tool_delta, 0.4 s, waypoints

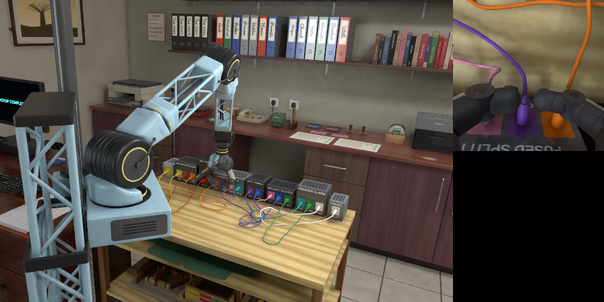R -5 720 1668, -2 100 8, -91 -5 40, 12, tips 0 -20 157, 30 122 159, 0 16 159, -30 123 159. Base. Camera 1565, 1 31 95, 100 -4 0

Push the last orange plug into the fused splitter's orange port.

R500499501496500500495t500502500i500499501m500497499r500494505 B500500500
